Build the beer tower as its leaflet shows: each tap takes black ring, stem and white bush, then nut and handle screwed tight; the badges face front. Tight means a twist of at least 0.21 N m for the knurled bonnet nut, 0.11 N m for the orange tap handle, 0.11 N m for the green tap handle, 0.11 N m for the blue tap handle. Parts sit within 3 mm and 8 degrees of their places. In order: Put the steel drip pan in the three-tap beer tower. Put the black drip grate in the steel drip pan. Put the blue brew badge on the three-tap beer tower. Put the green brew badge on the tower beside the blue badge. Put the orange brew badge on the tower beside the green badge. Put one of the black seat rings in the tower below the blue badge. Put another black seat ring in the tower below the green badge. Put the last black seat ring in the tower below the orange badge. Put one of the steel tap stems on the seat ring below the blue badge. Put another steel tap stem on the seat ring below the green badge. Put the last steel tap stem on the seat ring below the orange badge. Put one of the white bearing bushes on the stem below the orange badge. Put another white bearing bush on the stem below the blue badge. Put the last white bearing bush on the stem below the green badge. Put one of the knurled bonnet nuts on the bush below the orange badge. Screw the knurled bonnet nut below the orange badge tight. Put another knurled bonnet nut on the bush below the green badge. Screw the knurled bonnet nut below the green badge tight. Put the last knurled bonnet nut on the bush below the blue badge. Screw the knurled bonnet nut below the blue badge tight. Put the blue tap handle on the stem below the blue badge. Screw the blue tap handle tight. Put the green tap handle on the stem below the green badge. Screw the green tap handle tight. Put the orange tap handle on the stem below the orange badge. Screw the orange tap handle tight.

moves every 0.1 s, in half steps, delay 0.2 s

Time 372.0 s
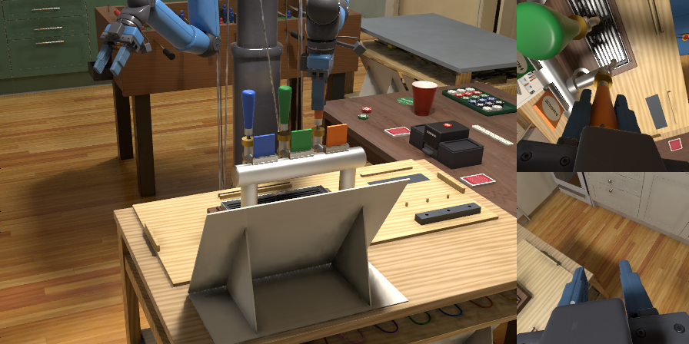C524 R401625688467564431410500543042e459629785 L536634646500600499542501591029e549593723

L500500500500598500500
L500500500500560500500
L500498500500520500500
hold
hold
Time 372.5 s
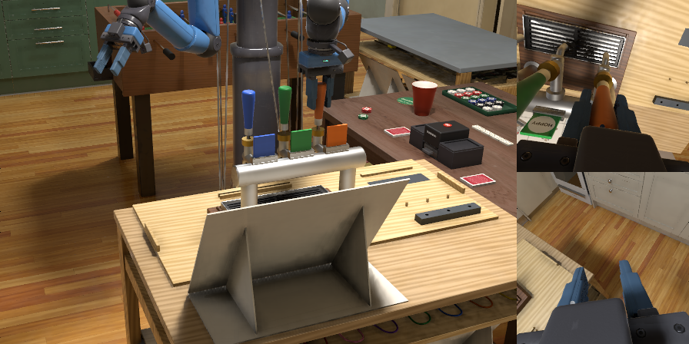C524 R401625688467564431410500543042e459629785 L536634646500600500593500536029e549593723

L500498500500500500510
L500498500500500500509
hold
hold
L500500502
hold
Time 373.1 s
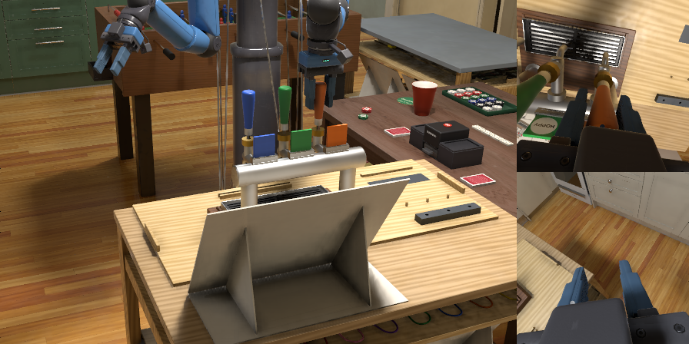C524 R401625688467564431410500543042e459629785 L536634646500600500593500536038e549592723

L500500500500478500500
L500500500500438500500
L500500500500410500500
L500500500500400500500
L500500502500400500500
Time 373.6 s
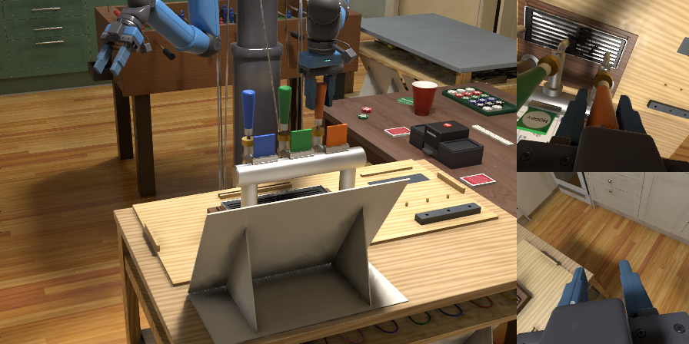C524 R401625687467564431410500543042e459629785 L536634646500600500578500563038e549593723

L500498502500402500500
L500498500500400500500
L500500500502400500500
L500500500502400500500
L500500500500400500500
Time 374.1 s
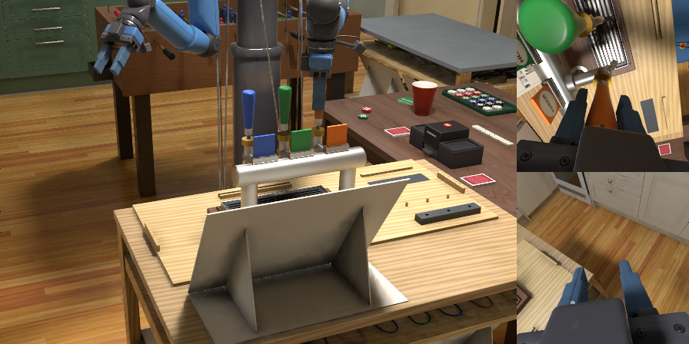C524 R401625688467564431410500543042e459629785 L536634646500600500494500600038e549593723

L500500500500402500500
L500498502500402500500
L500498502500400500500
L500500500500400500500
L500500500500400500500
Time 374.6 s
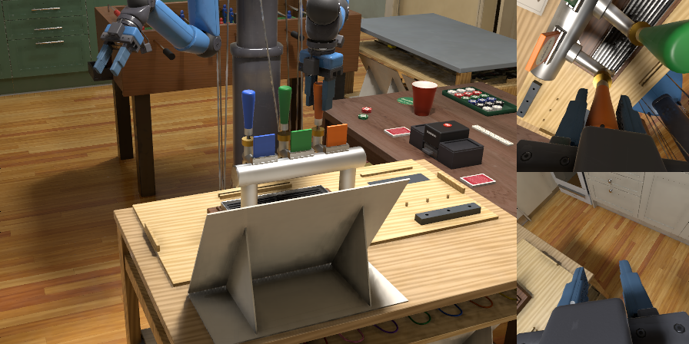C524 R401625687467564431410500543042e459629785 L536634646500600500415500553038e549593723

L500498500500400500500
L500500500500400500500
L500500500500400500500
L500498502500400500500
L500498502500402500500
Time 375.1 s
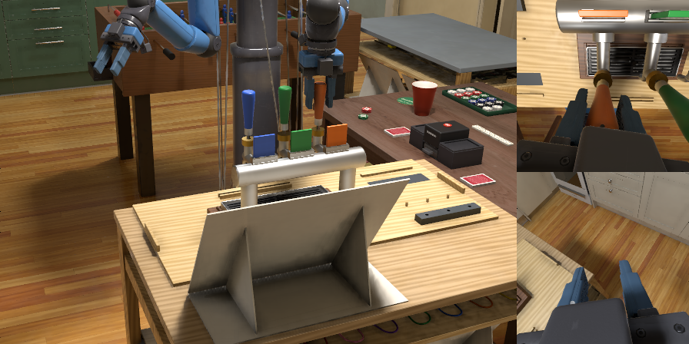C524 R401625687467564431410500543042e459629785 L536634646500600500408500462038e549592723

L500500500500402500500
L500500500500400500500
L500500500500422500500
L500500500500464500500
hold
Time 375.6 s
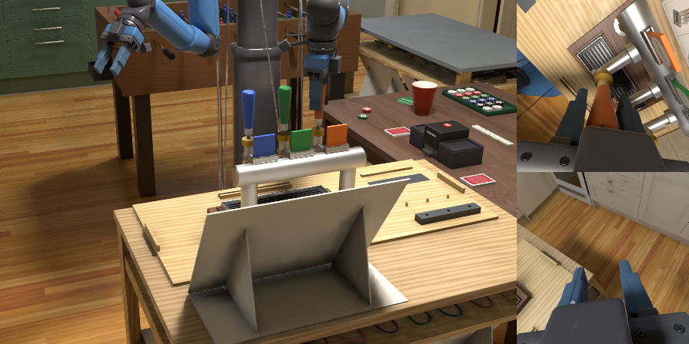C524 R401625688467564431410500543042e459629785 L536634646500600500475500403038e549592723

hold
L500498500500500500485
hold
hold
L500500502
hold
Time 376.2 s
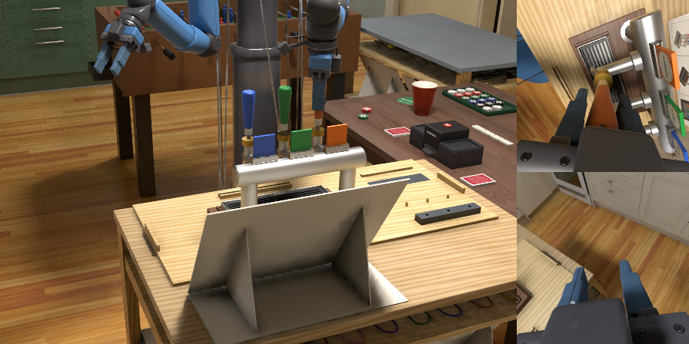C524 R401625688467564431410500543042e459629785 L536634646500600500484500401038e549592722

hold
L500500502500508500500
L500500502500544500492
L500500500500582500500
L500500500500598500500
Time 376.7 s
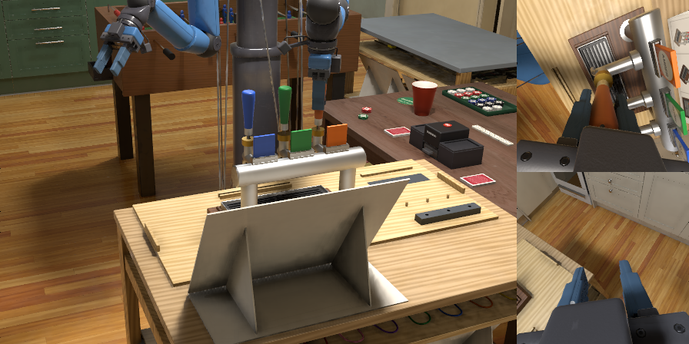C524 R401625687467564431410500543042e459629785 L536634646500600500470500405029e549592723

L500500500500602500500
L500500500500602500500
L498500500500602500500
L498500500500602500500
L500500500500602500500
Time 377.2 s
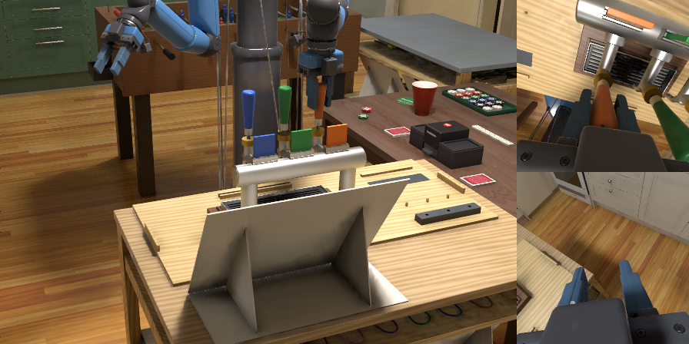C524 R402625688467564431410500543042e459629785 L536634646500600500405500470029e549592723

L500500500500602500500
L498500500500602500500
L498500500500600500500
L498500500500602500500
L498500502500602500500
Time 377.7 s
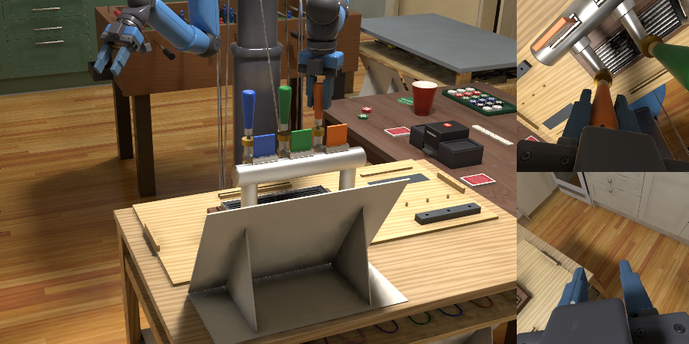C524 R402625688467564431410500543042e459629785 L536634646500600500421500561029e549593723

L498500502500602500500
L498500502500602500500
L498500502500602500500
L498500502500602500500
L498500502500598500500
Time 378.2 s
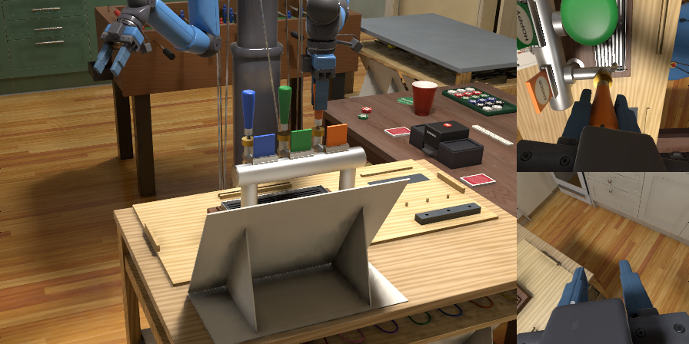C524 R402625687467564431410500543042e459629785 L536634646500600499506500600029e549593723

L498500502500574500500
L498500502500550500500
L498500502500540500500
L498500502500538500500
L498500502500538500500
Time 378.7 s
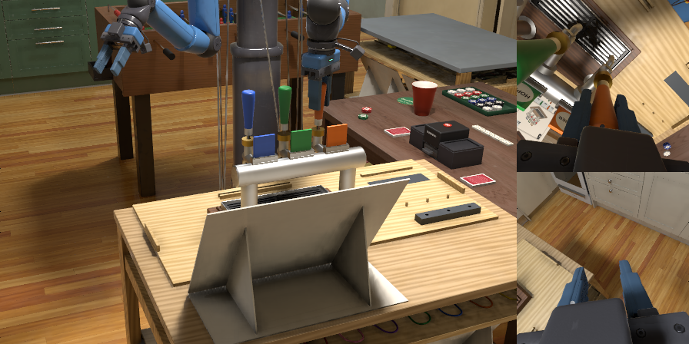C524 R402625687467564431410500543042e459629785 L536634646500600500565500576029e549593723

L500500502500536500500
L500500500500522500500
hold
L500500500500504500500
hold
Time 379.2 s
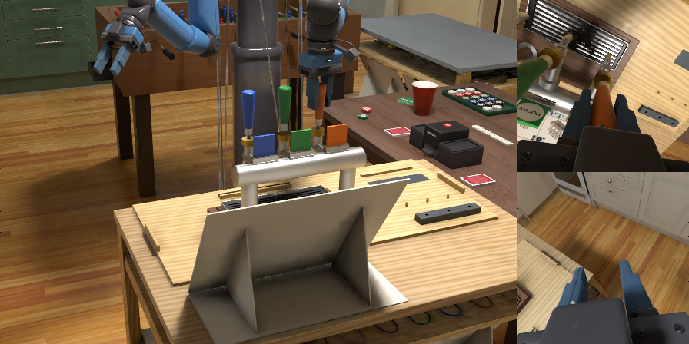C524 R401625688467564431410500543042e459629785 L536634646500600500580500560029e549593723

hold
L500500500500502500513
hold
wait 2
L502498498
L510492488
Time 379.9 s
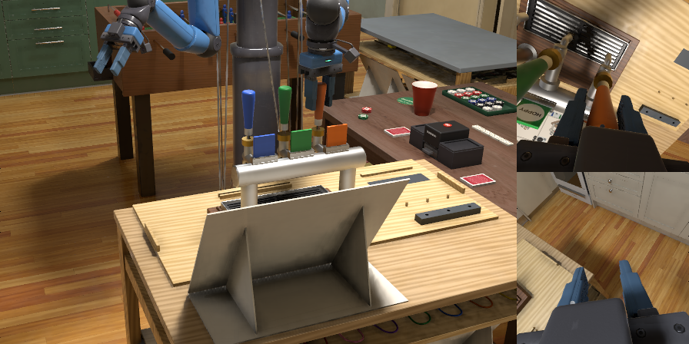C524 R401625688467564431410500543042e459629785 L536634646500600500581500559042e549593723

L520484476
L526478465
L529472460498500500500
L532452474492500499500
L533438494484500501500
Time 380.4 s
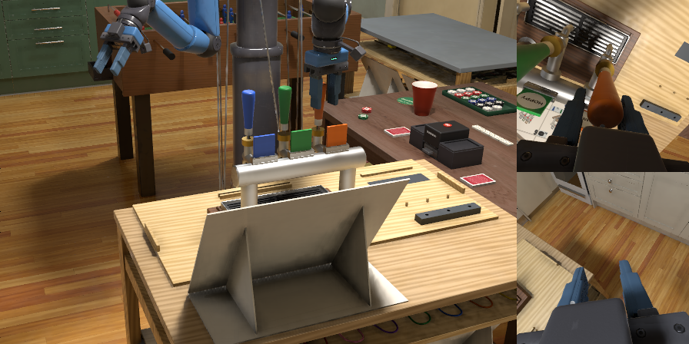C524 R401625688467564431410500543042e459629785 L540631640500600500581500559042e551584717

L542448517476500500500
L551464536472502501500
L548500552476502500500
L534538565484502499500
L510564569496500499500
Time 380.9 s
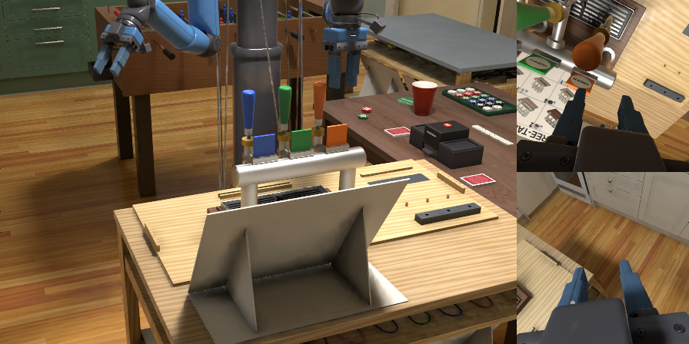C524 R401625687467564431410500543042e459629785 L552618642499598480581512557042e557599727

L490572567506498499500
L473574566514498500500
L467574565518500499500
L465574563518500499500
L465574563518498501500
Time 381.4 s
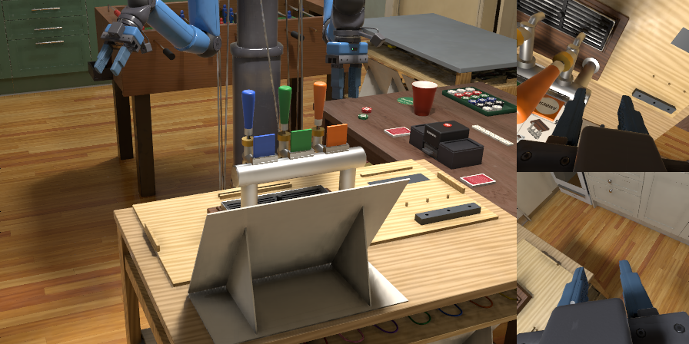C524 R401625687467564431410500543042e459629785 L551636660500598482581511557042e556614744

L469566556516498501500
L474554547514500500500
L480540536512500500500
L484528525508500501500
L492514514
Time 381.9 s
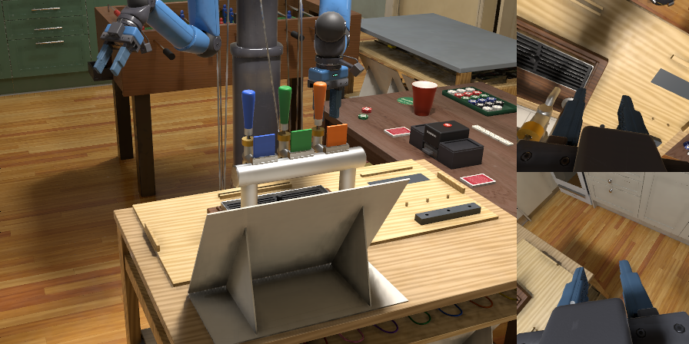C524 R402625688467564431410500543042e459629785 L543654675500600497581502559042e554619753

L497504505
hold
hold
hold
hold
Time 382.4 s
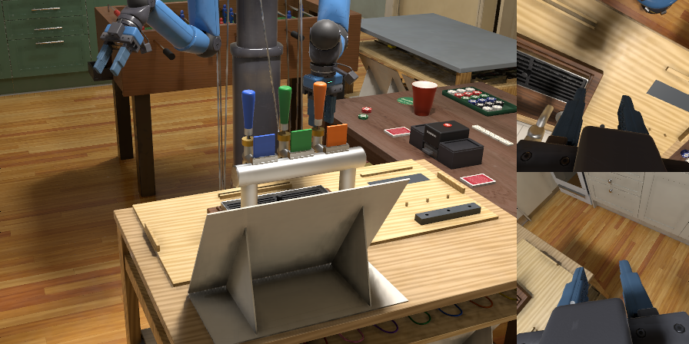C524 R401625688467564431410500543042e459629785 L541657678500600499581500559042e554619754

hold
hold
hold
hold
hold
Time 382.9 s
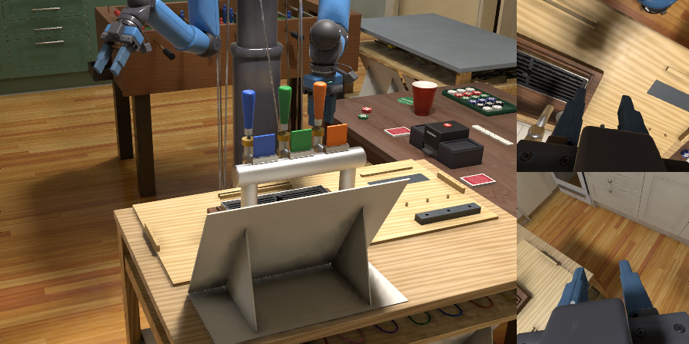C524 R401625688467564431410500543042e459629785 L541657678500600499581500559042e554619754

done
